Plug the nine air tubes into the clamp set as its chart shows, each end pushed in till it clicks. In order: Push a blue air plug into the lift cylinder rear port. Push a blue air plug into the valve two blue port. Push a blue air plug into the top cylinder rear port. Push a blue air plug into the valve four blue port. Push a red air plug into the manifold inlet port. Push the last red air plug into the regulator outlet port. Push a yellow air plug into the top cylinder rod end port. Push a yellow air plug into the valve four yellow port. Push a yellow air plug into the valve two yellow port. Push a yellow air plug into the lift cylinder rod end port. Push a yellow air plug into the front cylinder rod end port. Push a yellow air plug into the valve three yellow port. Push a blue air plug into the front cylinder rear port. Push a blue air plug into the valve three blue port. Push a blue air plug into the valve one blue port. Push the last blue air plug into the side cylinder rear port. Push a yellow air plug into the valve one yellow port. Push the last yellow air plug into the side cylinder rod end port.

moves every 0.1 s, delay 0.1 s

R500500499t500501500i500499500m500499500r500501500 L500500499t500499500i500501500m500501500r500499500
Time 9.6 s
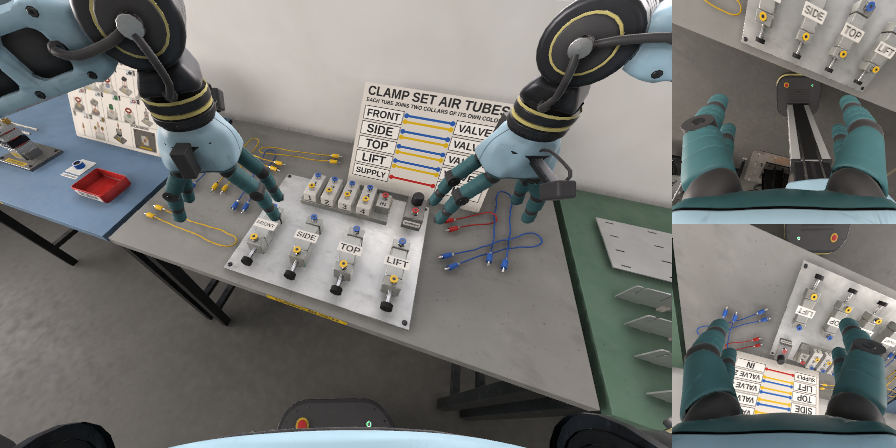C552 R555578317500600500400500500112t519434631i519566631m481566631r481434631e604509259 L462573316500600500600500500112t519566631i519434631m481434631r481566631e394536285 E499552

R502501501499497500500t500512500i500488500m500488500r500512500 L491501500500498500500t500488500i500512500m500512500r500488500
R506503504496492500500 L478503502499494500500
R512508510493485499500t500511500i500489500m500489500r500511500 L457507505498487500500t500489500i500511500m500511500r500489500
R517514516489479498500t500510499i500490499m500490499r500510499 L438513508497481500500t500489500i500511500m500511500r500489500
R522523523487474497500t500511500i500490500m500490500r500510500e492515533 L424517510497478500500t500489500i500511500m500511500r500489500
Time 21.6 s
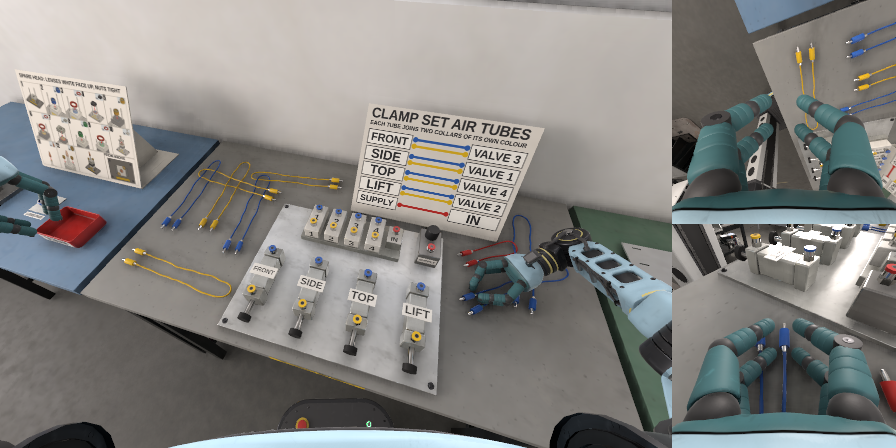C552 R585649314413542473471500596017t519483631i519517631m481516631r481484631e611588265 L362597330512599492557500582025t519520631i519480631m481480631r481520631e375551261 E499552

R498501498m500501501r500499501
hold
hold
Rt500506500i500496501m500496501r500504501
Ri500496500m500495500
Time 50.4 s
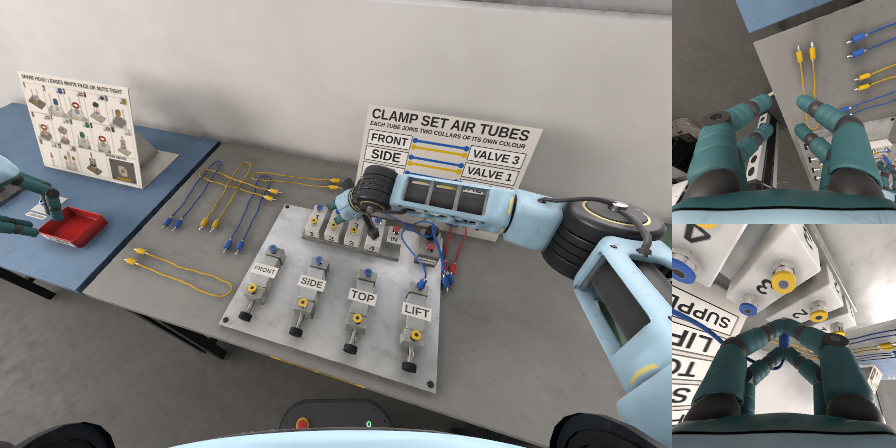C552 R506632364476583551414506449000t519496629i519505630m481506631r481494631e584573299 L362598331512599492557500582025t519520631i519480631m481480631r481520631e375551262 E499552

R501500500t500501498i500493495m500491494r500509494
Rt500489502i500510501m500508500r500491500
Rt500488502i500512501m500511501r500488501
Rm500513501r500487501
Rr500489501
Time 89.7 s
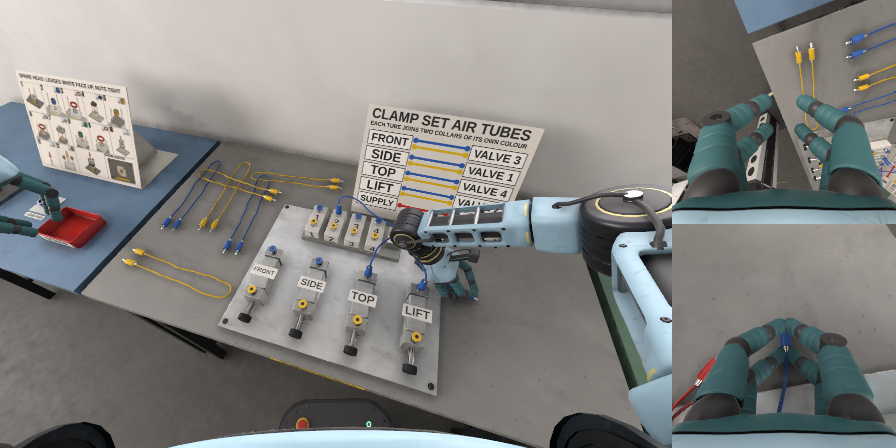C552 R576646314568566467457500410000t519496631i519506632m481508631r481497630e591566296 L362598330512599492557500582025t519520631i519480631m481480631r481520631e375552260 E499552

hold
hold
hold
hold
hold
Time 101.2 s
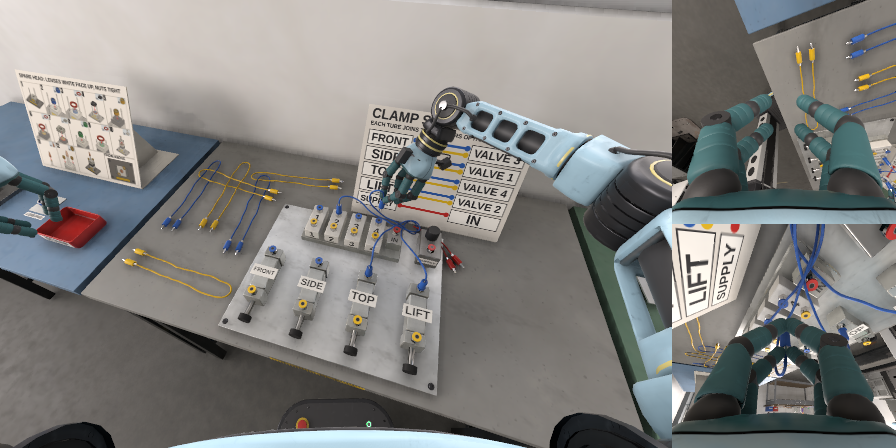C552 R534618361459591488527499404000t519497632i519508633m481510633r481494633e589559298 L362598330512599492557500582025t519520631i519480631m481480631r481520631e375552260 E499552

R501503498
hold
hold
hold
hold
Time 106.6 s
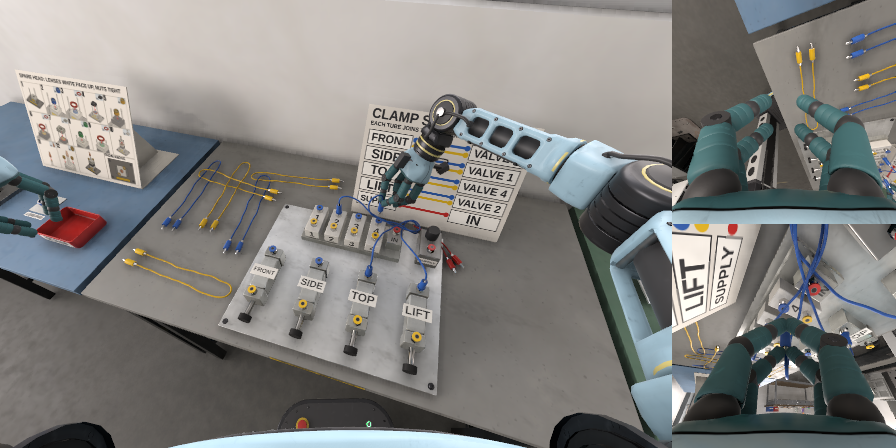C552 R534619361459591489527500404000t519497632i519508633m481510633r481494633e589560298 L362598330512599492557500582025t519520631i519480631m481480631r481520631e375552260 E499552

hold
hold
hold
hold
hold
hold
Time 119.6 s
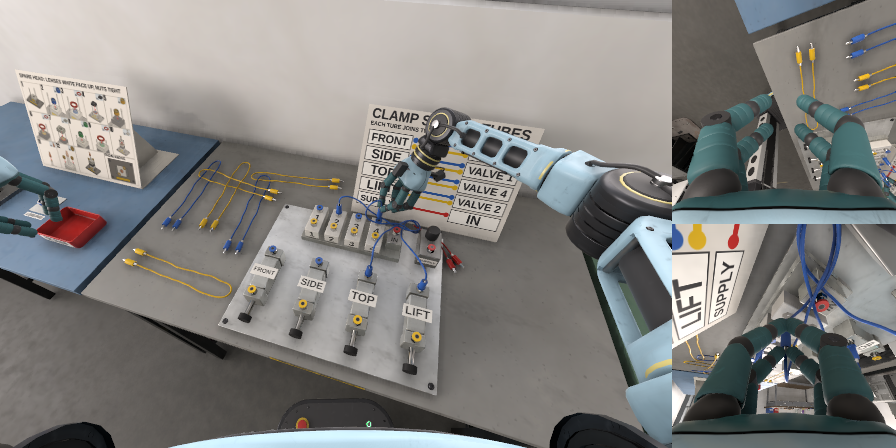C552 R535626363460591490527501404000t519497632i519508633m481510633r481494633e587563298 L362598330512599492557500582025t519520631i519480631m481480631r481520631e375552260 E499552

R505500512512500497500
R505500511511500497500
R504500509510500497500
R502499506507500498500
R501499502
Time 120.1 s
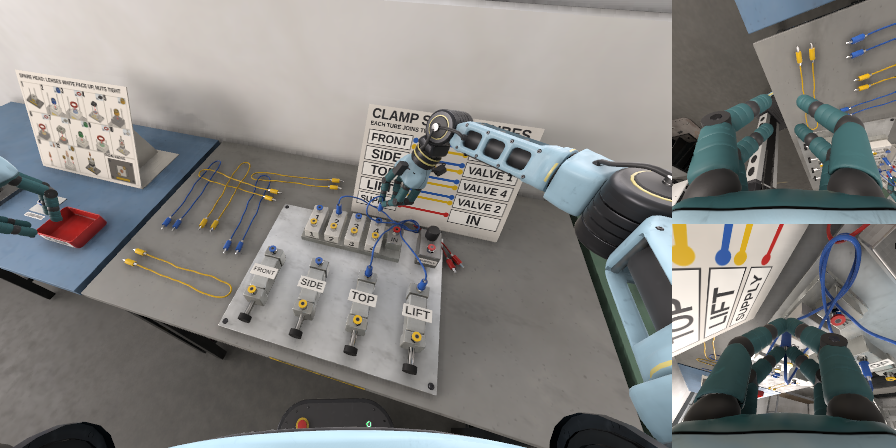C552 R536627368464593503527514405000t519497632i519508633m481510633r481494633e589562298 L362597330512599492557500582025t519520631i519480631m481480631r481520631e375552260 E499552

R500497496499500501500
R500495491495500502500
R499490487491500503500
R499485485489500503500
R498484485488500503500
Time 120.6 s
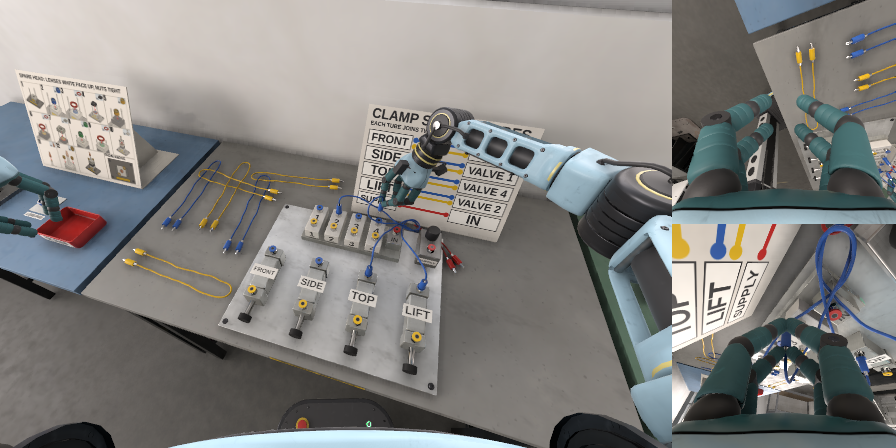C552 R536625366462593499527510404000t519497632i519508633m481510633r481494633e589562297 L362597330512599492557500582025t519520631i519480631m481480631r481520631e375552260 E499552

R498487486489500503500
R499492490
hold
hold
hold
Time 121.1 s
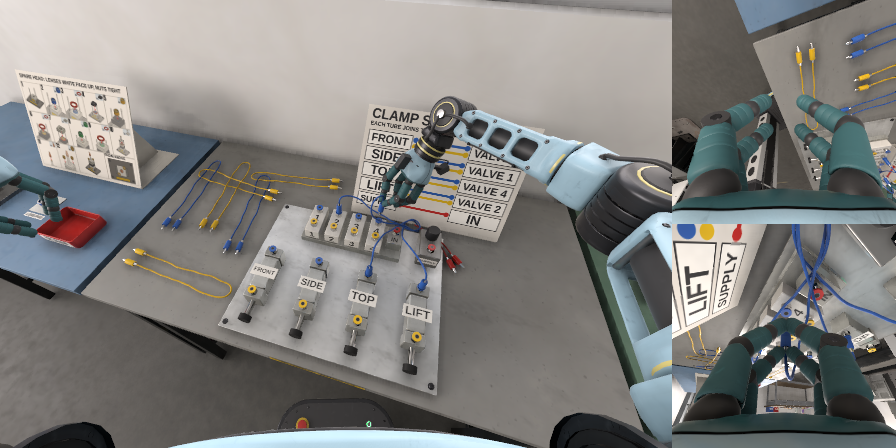C552 R535620362459591489527500404000t519497632i519508633m481510633r481494633e589561298 L362598330512599492557500582025t519520631i519480631m481480631r481520631e375552260 E499552

hold
hold
hold
hold
hold
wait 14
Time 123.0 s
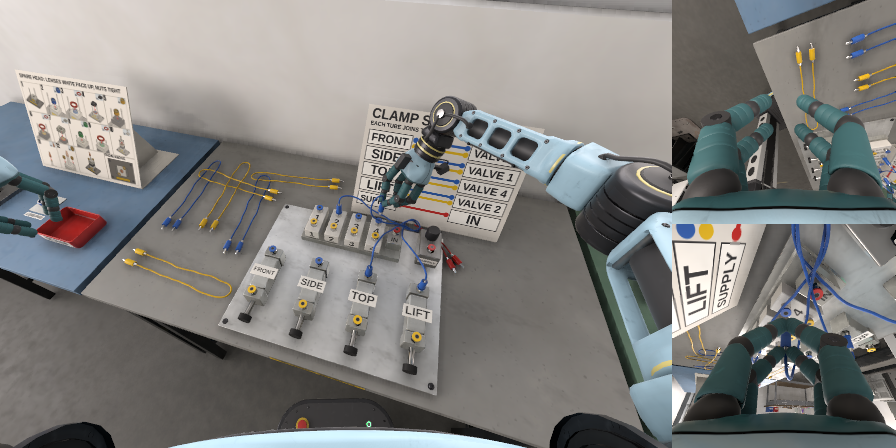C552 R535620362459591489527500404000t519497632i519508633m481510633r481494633e588561298 L362597330512599492557500582025t519520631i519480631m481480631r481520631e375552260 E499552

hold
hold
hold
hold
hold
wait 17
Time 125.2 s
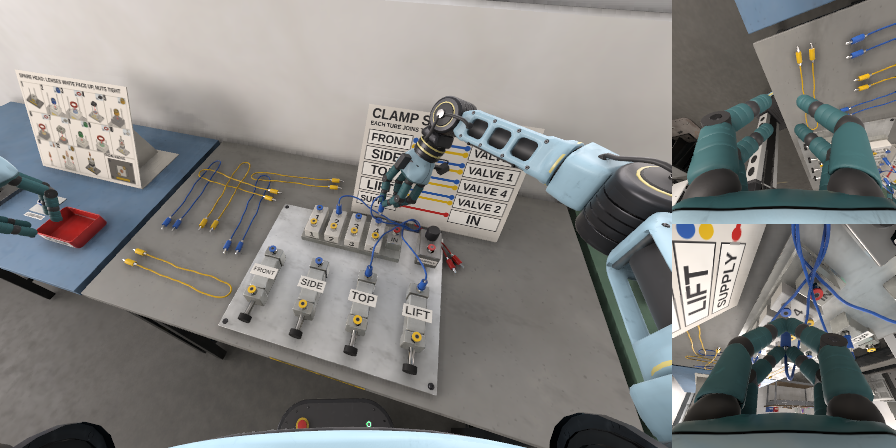C552 R535620362459591489527500404000t519497632i519508633m481510633r481494633e588561298 L362598330512599492557500582025t519520631i519480631m481480631r481520631e375552260 E499552

hold
R501504498501500499500
R500508497501500497500
R500512497501500497500
R500513498
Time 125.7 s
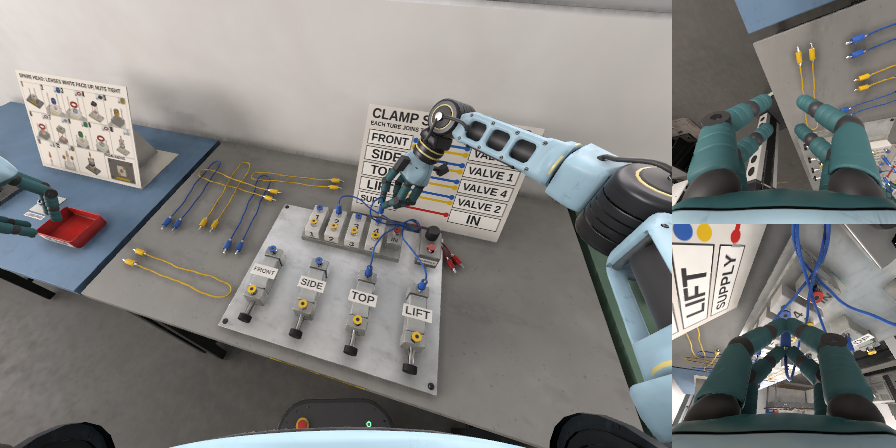C552 R535622361461591490527500404000t519497632i519508633m481510633r481494633e588561298 L362597330512599492557500582025t519520631i519480631m481480631r481520631e375552260 E499552

R501513499
R502511499
R502509499
R501508498
hold
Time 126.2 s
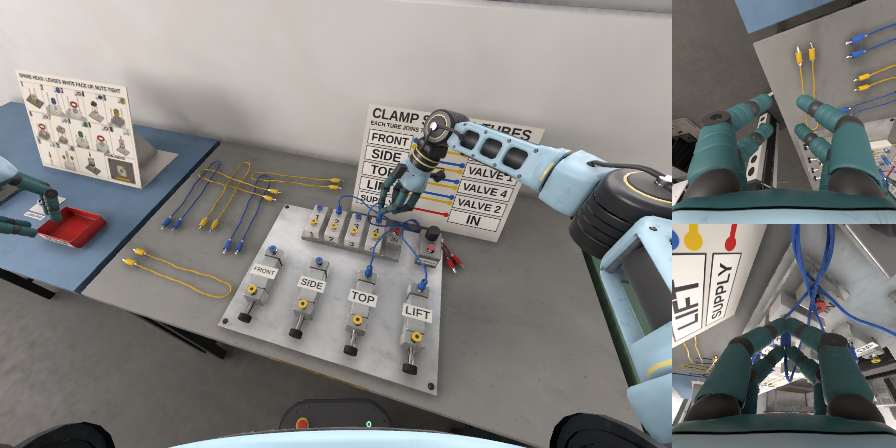C552 R535627361462592490527500404000t519497632i519508633m481510633r481494633e588563298 L362597330512599492557500582025t519520631i519480631m481480631r481520631e375552260 E499552

hold
hold
hold
hold
hold
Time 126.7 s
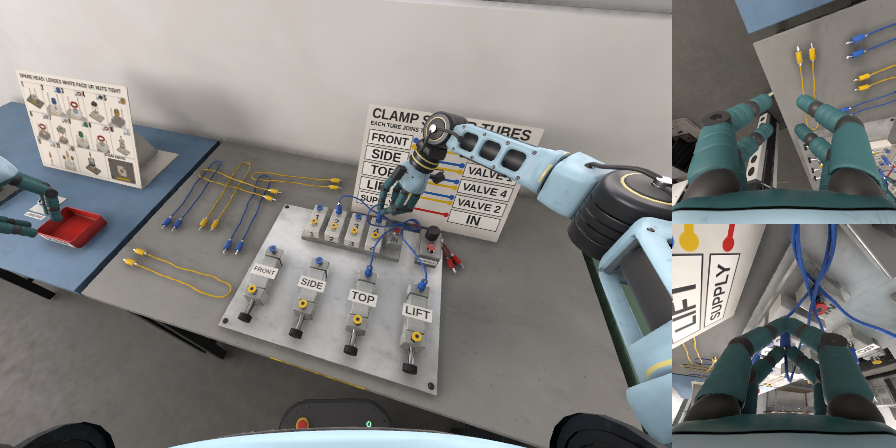C552 R535628361462592490527500404000t519497632i519508633m481510633r481494633e587563298 L362598330512599492557500582025t519520631i519480631m481480631r481520631e375552260 E499552

hold
R501506499t500518489i500472483m500471483r500529482
R501512499t500527481i500461470m500460470r500540468
R501516499t500530477i500456462m500455462r500545460
R501518499t500530477i500456461
hold
Rt500529478r500542462
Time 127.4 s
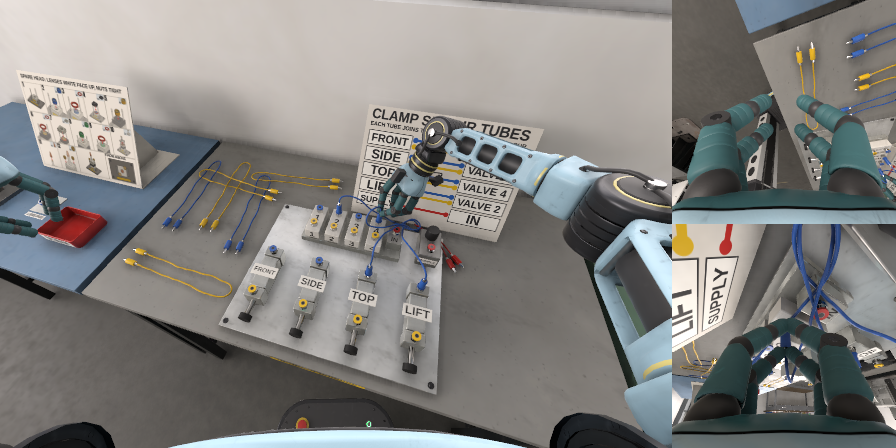C552 R535630362461592490527501404000t519499631i519508633m481507632r481496632e587565299 L362598330512599492557500582025t519520631i519480631m481480631r481520631e375552261 E499552

R502507499m500457464
R502502499i500456462m500458464r500542462
R502500499t500520486i500465474m500467476r500532475
Rt500500496i500488491m500489492r500509492
Rt500486500i500507498m500507499r500489499
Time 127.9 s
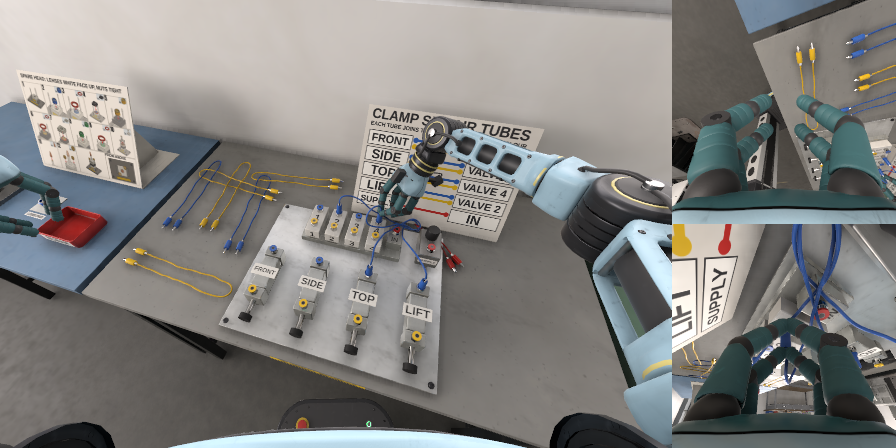C552 R535630362461591489527500404000t519499631i519508633m481508632r481496632e587565299 L362598330512599492557500582025t519520631i519480631m481480631r481520631e376552261 E499552

Rt500486500i500510499m500510499r500486499
Rt500489501m500512501r500486500
Rr500491500
Rm500503500r500497500
Rm500499500r500501500
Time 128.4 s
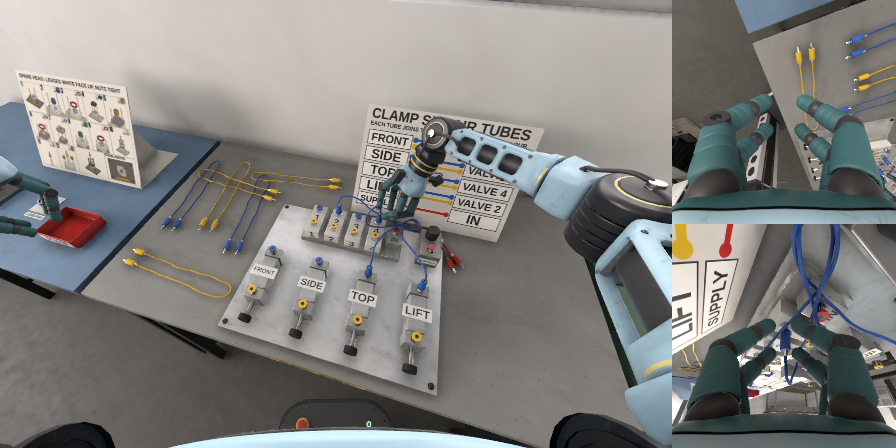C552 R535630361462592490527500404017t519483631i519516631m481519631r481481631e587564298 L362597330512599492557500582025t519520631i519480631m481480631r481520631e375552260 E499552

hold
hold
R505486499t500498500i500502500m500501500r500499500
R509472499501501499500
R518458496501507496500
R525453492502514493500t500497500i500503500m500503500r500497500
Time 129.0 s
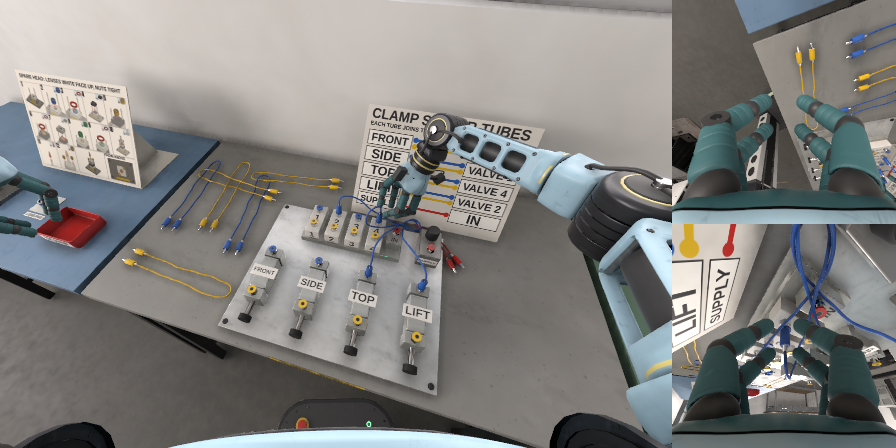C552 R536627361462592490527501404020t519482631i519518631m481518631r481482631e588563298 L362598330512599492557500582025t519520631i519480631m481480631r481520631e375552260 E499552

R531458486501522489500
R533468481501526486500e531472479
R536479476500529484500
R539486474499530484500
R543493472497530484500
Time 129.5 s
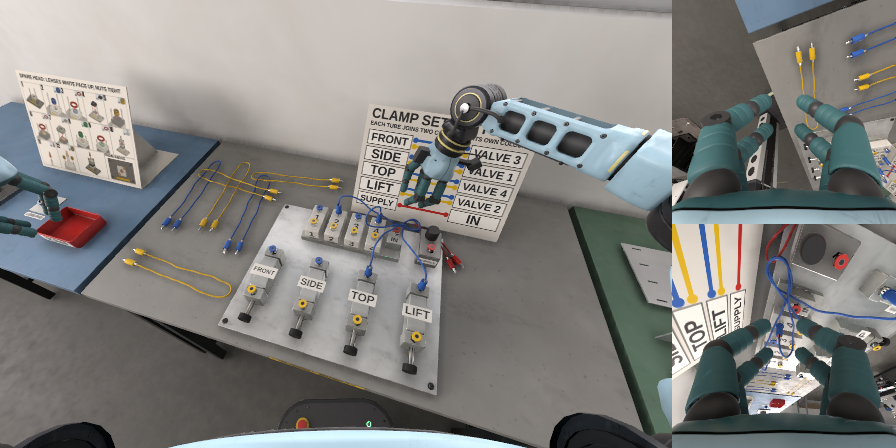C552 R549611355478598502494501400026t519479631i519521631m481521631r481479631e603550288 L362597330512599492557500582025t519520631i519480631m481480631r481520631e375552260 E499552

R546499470495530484500
R547507469494530484500
R547513470493530485500
R544521472492530485500
R541526474490530486500
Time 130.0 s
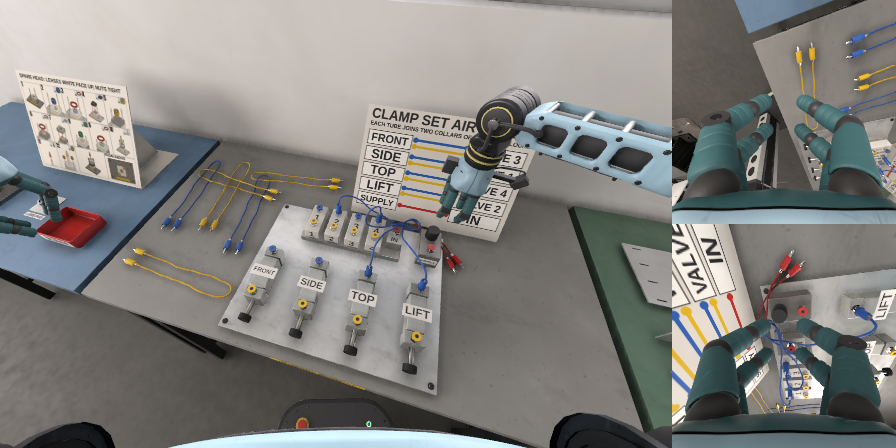C552 R568612343501600501453501412026t519479631i519521631m481521631r481479631e611549280 L362597330512599492557500582025t519520631i519480631m481480631r481520631e375552260 E499552

R535532477489530487500
R530535480488530488500
R523540484489526489500e492511510
R518543488491521492500e490511512
R512541491495513495500
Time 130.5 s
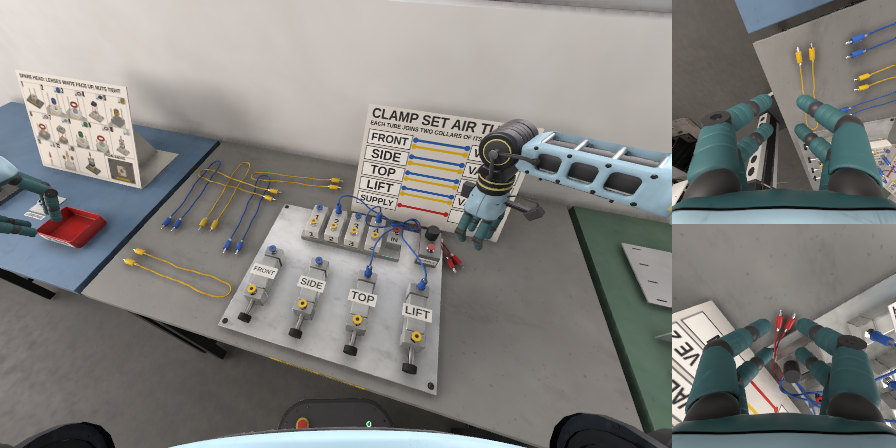C552 R580625335513598483423499436026t519479631i519521631m481521631r481479631e611552280 L362597330512599492557500582025t519520631i519480631m481480631r481520631e375552260 E499552

R507534495498507497500
R503521497
R501511498
R501503499
hold
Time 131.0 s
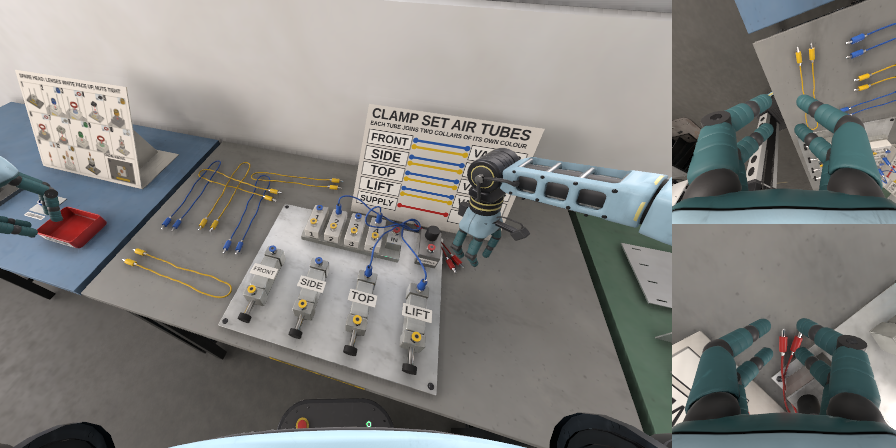C552 R583638333516596477416501446026t519479631i519521631m481521631r481479631e609556283 L362597330512599492557500582025t519520631i519480631m481480631r481520631e375552260 E499552

hold
R504506500500502501500t500501500i500499500
R506513500500504501500t500504499i500494498m500494498r500506498
R506520500t500503500i500497500m500497500r500503500
R504522500t500504499i500493498m500493498r500507498
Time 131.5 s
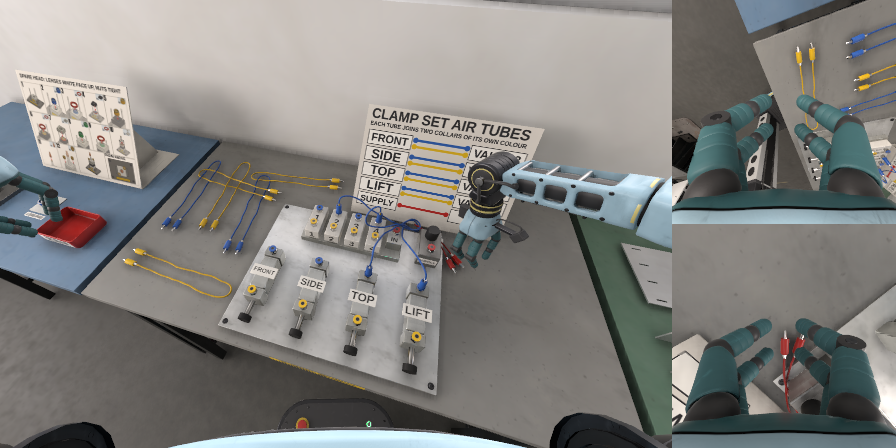C552 R584641333514596476414500448020t519481630i519518630m481518630r481482630e608557283 L362597330512599492557500582025t519520631i519480631m481480631r481520631e375552260 E499552

R502522499t500499501i500501501m500501501r500498501
R501520499t500504499i500494499m500494499r500506499
R500518498t500499501i500502501m500502501r500498501
R500514499
R500510499
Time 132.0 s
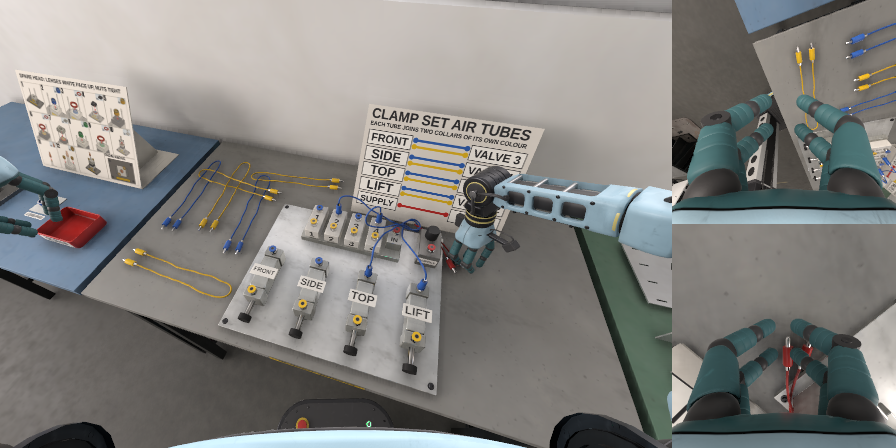C552 R585649333514596476414500449015t519483631i519515630m481515630r481485630e607560285 L362597330512599492557500582025t519520631i519480631m481480631r481520631e375552260 E499552

R500506500
R499503502
R498501503t500506499i500496500m500496500r500504500
R496501502
R496501499t500505500i500495500
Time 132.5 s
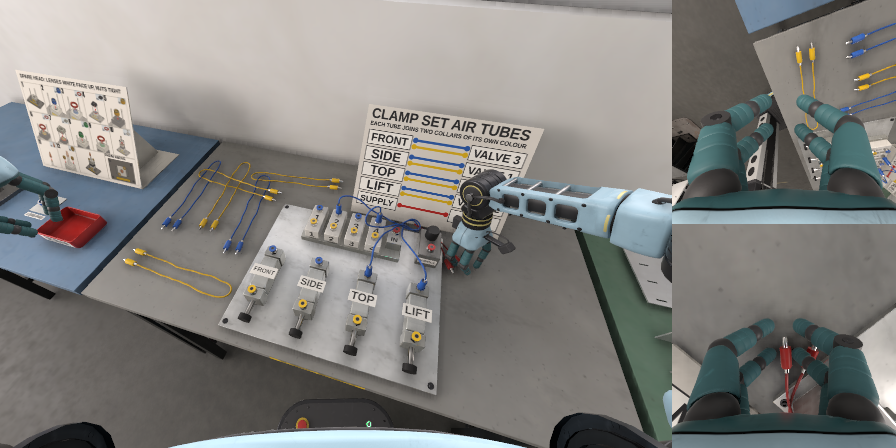C552 R584651334514596476414500449013t519486631i519515631m481515631r481485631e605562286 L362597330512599492557500582025t519520631i519480631m481480631r481520631e375552261 E499552

R497501498t500504500i500495500m500496500r500504500
Rt500504500i500495500m500496500
Rt500505500i500495500m500501500r500499500
Rt500504500i500495500m500502500r500499500
Rt500504500i500495500
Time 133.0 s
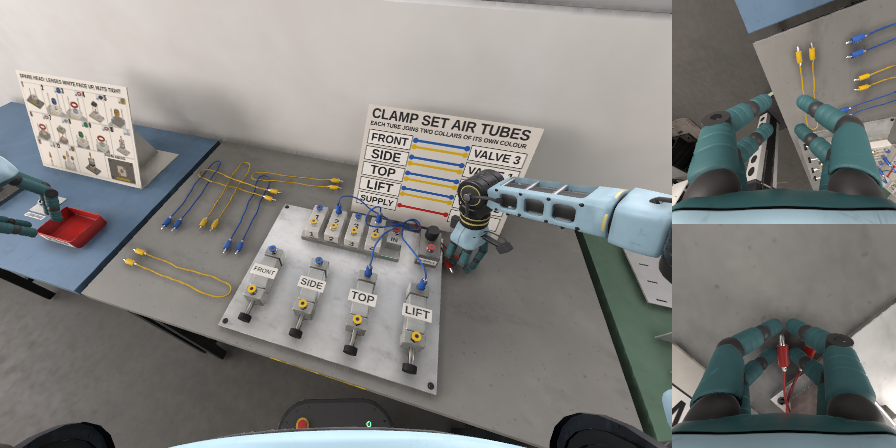C552 R583651334514596477414500449000t519492631i519508631m481513631r481485631e605562286 L362598330512599492557500582025t519520631i519480631m481480631r481520631e375552261 E499552

Rt500501500i500499500m500500501r500501500
Rt500503498i500495497m500494498r500506498
R501499498t500507496i500489494m500487495r500513495
R502496497t500511494i500482490m500481491r500519492
R505489496t500507497i500489494m500488495r500512495
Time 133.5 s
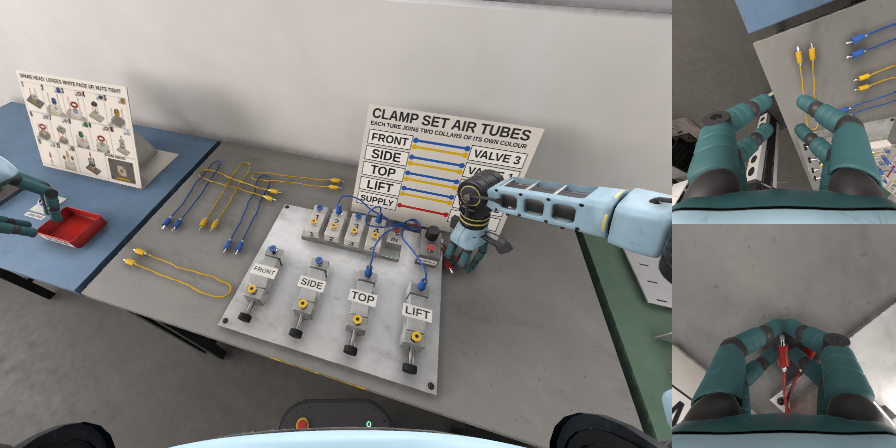C552 R583651334514596477414500449000t519494630i519506630m481512630r481486630e605562286 L362598330512599492557500582025t519520631i519480631m481480631r481520631e375552260 E499552

R512479494500498500500t500499500i500499499m500497499r500503499
R520472492500495501500
R527470490500492500500i500499499m500497499
R532472490500490500500
R536475489499489500500
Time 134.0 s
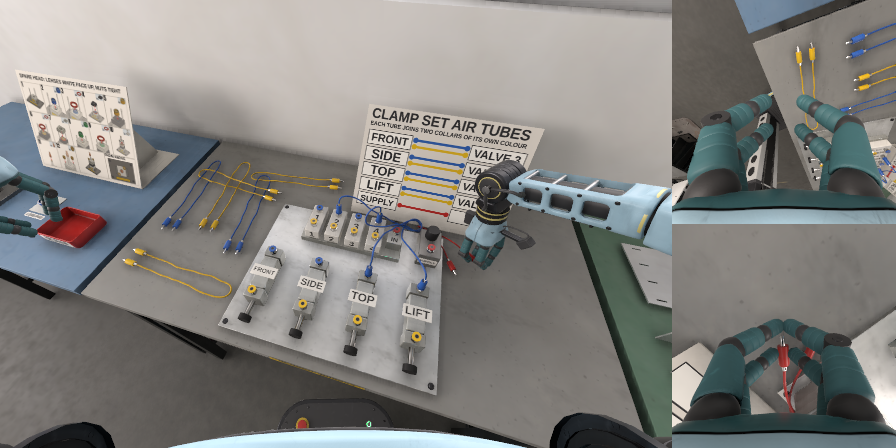C552 R589642331515596478417500444000t519492630i519506630m481512630r481486630e610558281 L362597330512599492557500582025t519520631i519480631m481480631r481520631e375552260 E499552

R538479489499489500500t500504498i500494497m500492497r500508497
R540482489499489500500t500509496i500487494m500485494r500515494
R541484489499490500500t500511495i500484492m500483492r500517493
R542487489499490500500t500503499i500495498m500493497r500507498
R540490489500491499500t500499500i500499500m500497499r500502499
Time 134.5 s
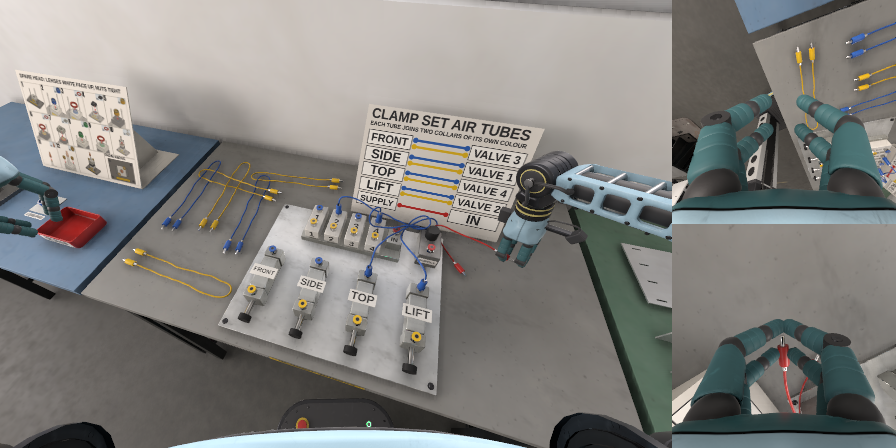C552 R605634327518596480427499432000t519494629i519505629m481511630r481487630e618555270 L362597330512599492557500582025t519520631i519480631m481480631r481520631e375552260 E499552

R536493490500493499500i500500499
R531495490500495499500i500500499m500497499
R523497492t500501500
R516498494t500497502i500504502m500502502r500497502
R509499497t500501502i500500502m500498502r500501502
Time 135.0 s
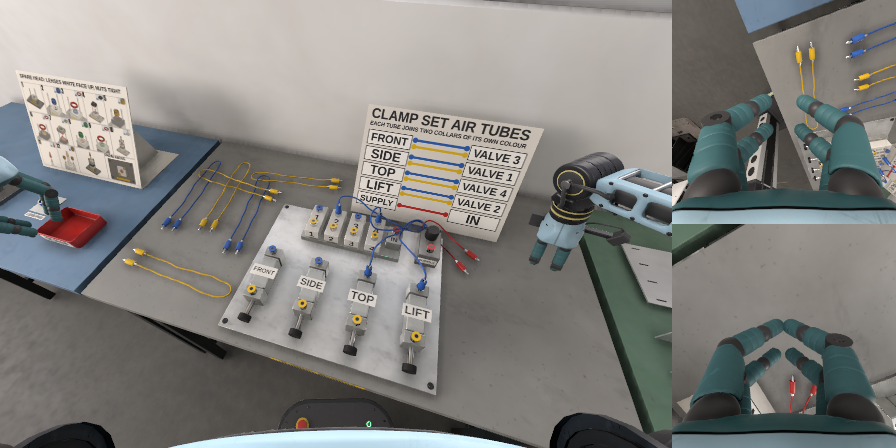C552 R618631323520596481433499426000t519492630i519507629m481509630r481489629e621555262 L362597330512599492557500582025t519520631i519480631m481480631r481520631e375552261 E499552

Rt500502501
Rt500504500i500497501m500496501r500504501
Ri500497500m500495500r500505500
Rt500503500i500496500r500505500
Rt500502499i500497499m500497499r500502499
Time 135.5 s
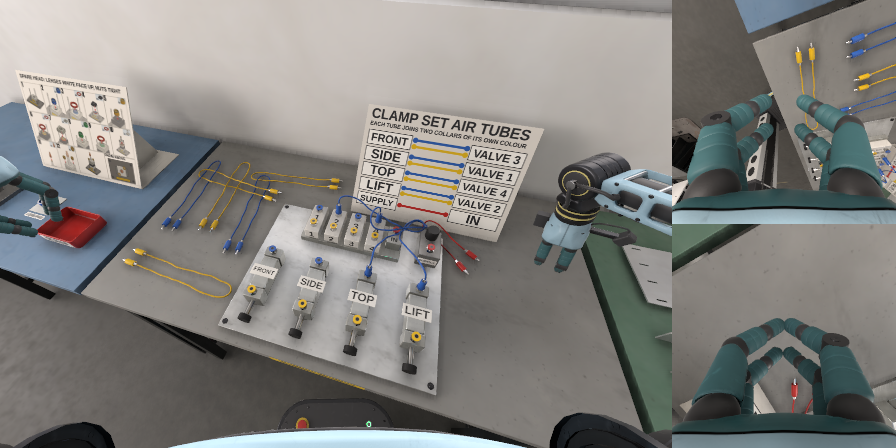C552 R620631323520596481433499426000t519493632i519507632m481506632r481491631e622555261 L362597330512599492557500582025t519520631i519480631m481480631r481520631e375552261 E499552

Rt500505498i500493497m500493497r500506498
Rm500494497r500505498
R499499499t500505498i500493497m500494497r500506498
Rt500505498i500493497
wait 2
Rt500504498i500494497
Rr500505498
hold
R494499503499500499500t500502499i500496498m500497498r500503498
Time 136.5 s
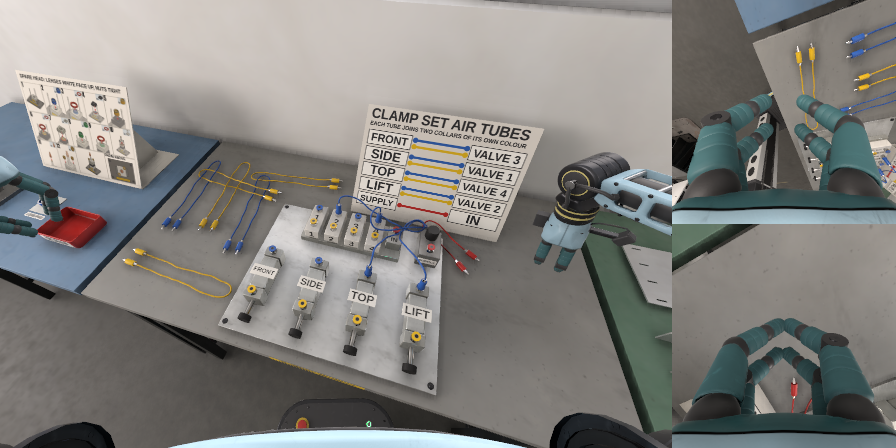C552 R620631323520596481433499426000t519494631i519507631m481505631r481492631e622555261 L362597330512599492557500582025t519520631i519480631m481480631r481520631e375552261 E499552

R482498509497501496500t500494499i500504499m500505499r500496499e489495524 Le501500502
R464497520494501493500t500486500i500513500m500514500r500489500
R447495531492501490500t500485500i500515500m500516500r500487500
R438498535490501489500
R439504534490501488500m500507500
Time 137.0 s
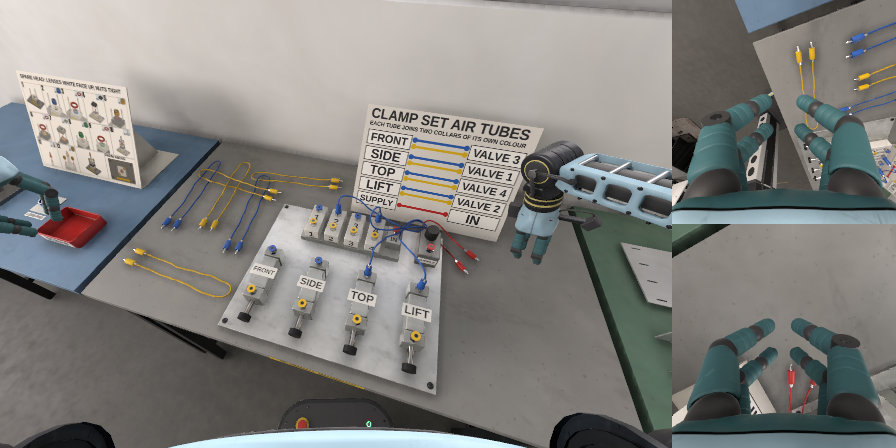C552 R605630332529592472432499426023t519480631i519519631m481519631r481481631e612553278 L362597330512599492557500582025t519520631i519480631m481480631r481520631e375552261 E499552

R453513525493501490500i500502500
R472521513496500494500
R489521504
R498515499500500500500t500501500i500499500m500499500
Rr500501500
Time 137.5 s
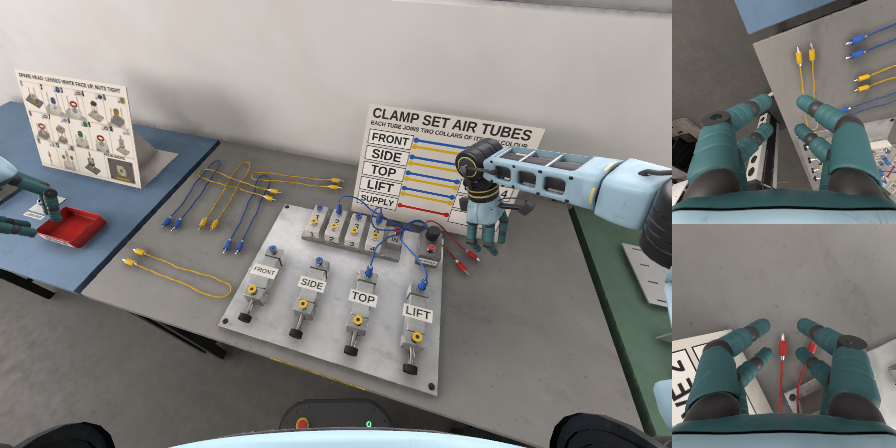C552 R594636338537586465432500427027t519478631i519521631m481521631r481479631e600557291 L362597330512599492557500582025t519520631i519480631m481480631r481520631e375552260 E499552

hold
hold
hold
R501507501t500501500i500498500m500498500r500501500
R501514502501500500500i500499500m500499500
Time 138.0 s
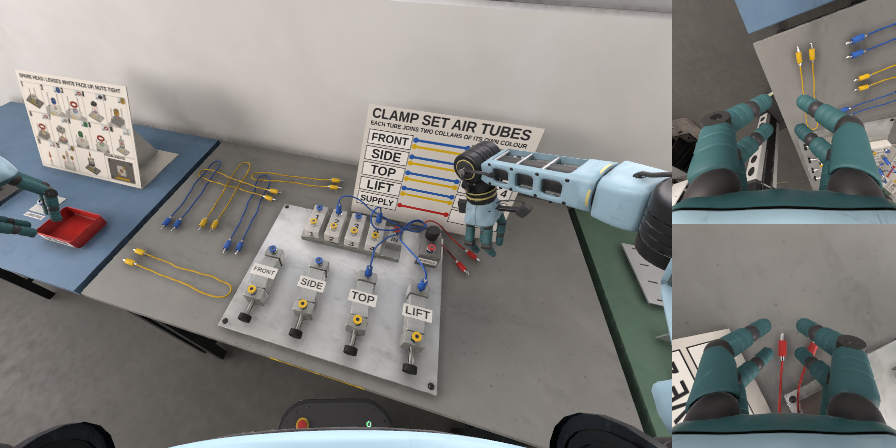C552 R593637338536587466431500427025t519479631i519521631m481520631r481480631e599558292 L362597330512599492557500582025t519520631i519480631m481480631r481520631e375552260 E499552

R501521502
R500522501
R500522500
R501520499
R501518499
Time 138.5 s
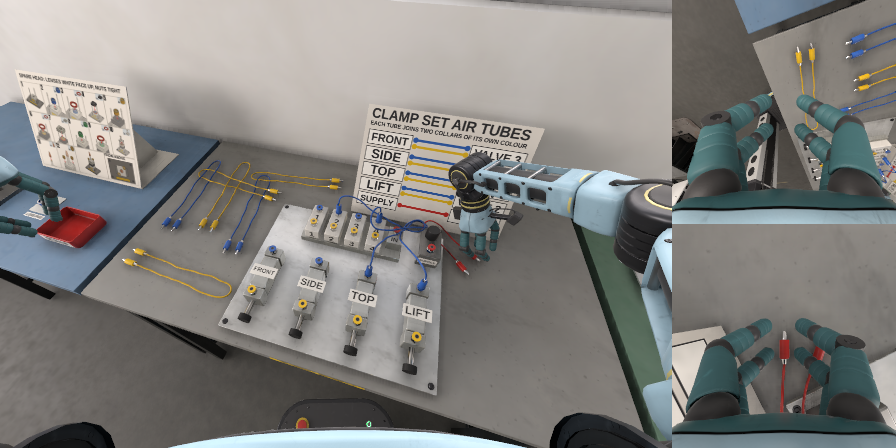C552 R593646339537587466431500427023t519480631i519520631m481519631r481480631e596563293 L362597330512599492557500582025t519520631i519480631m481480631r481520631e375552260 E499552

R501515498
R500510499
R500506499
hold
R501502499
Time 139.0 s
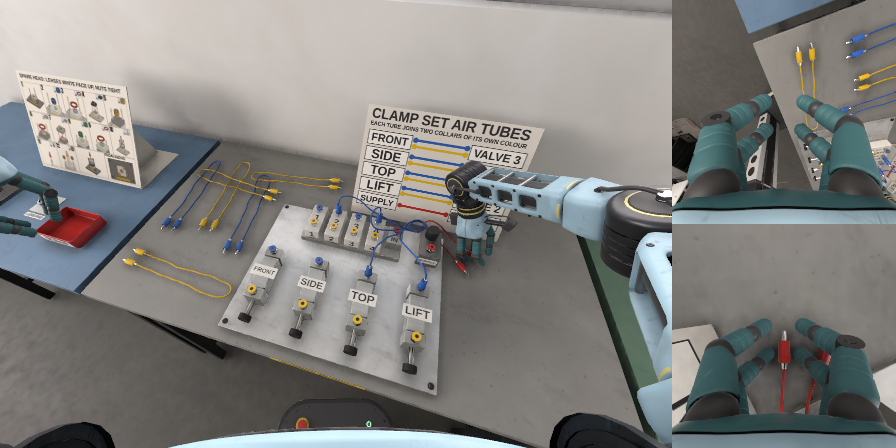C552 R593650340537587466431500427023t519480631i519520631m481519631r481480631e594565294 L362597330512599492557500582025t519520631i519480631m481480631r481520631e375552261 E499552

hold
R501502499t500505500i500495500m500496500r500505500
hold
Rt500505500i500495500
Rt500505500i500495500m500496500r500505500
Rt500505500i500495500m500496500r500505500
